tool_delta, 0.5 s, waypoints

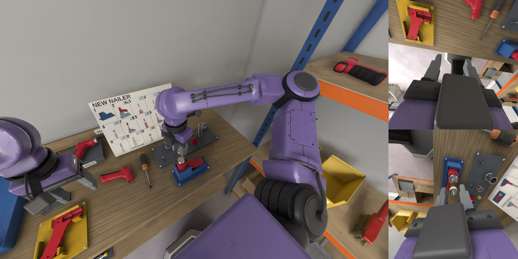R -55 407 287, 0 100 0, -79 0 61, 32. L -315 369 127, -2 100 1, 85 1 52, 56. Base. Head -34 46. Camera 621, 0 72 69, 100 0 0

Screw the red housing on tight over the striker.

R447521512500500472513 L500500500 B500500500 E500500
